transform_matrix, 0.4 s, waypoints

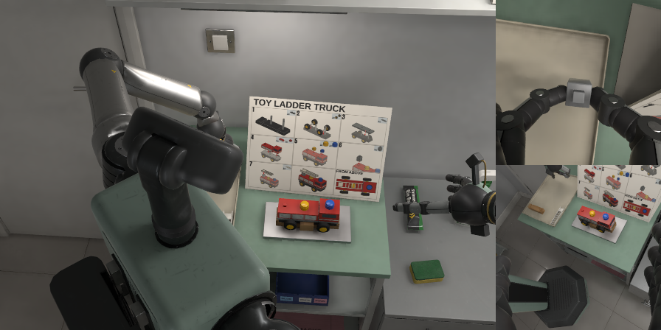R 548 -107 512, -9 78 -61, 97 -8 -24, 126, tips 0 -75 145, 23 74 147, 0 74 147, -23 74 147. L 434 539 110, 27 28 -92, 81 -59 6, 15, tips 0 17 144, 23 -86 142, 0 -16 146, -23 -84 143. Base. Camera -109 -486 1443, 34 54 -77, 83 -56 -3
right matrix: 0.236 0.968 -0.087 0.548 0.615 -0.079 0.784 -0.107 0.752 -0.239 -0.614 0.512; gripper: 0.126; thumb: 0.000 -0.075 0.145; index: 0.023 0.074 0.147; middle: 0.000 0.074 0.147; ring: -0.023 0.074 0.147
left matrix: 0.525 0.806 0.271 0.434 0.759 -0.588 0.279 0.539 0.385 0.059 -0.921 0.110; gripper: 0.015; thumb: 0.000 0.017 0.144; index: 0.023 -0.086 0.142; middle: 0.000 -0.016 0.146; ring: -0.023 -0.084 0.143
base: 0.000 0.000 0.000

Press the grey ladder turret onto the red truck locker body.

right matrix: 0.235 0.968 -0.086 0.549 0.615 -0.079 0.785 -0.107 0.753 -0.238 -0.614 0.511
left matrix: 0.555 0.768 0.321 0.459 0.738 -0.632 0.236 0.423 0.384 0.106 -0.917 0.141; gripper: 0.000; thumb: 0.000 -0.004 0.134; index: 0.023 -0.079 0.145; middle: 0.000 0.017 0.127; ring: -0.023 -0.088 0.140
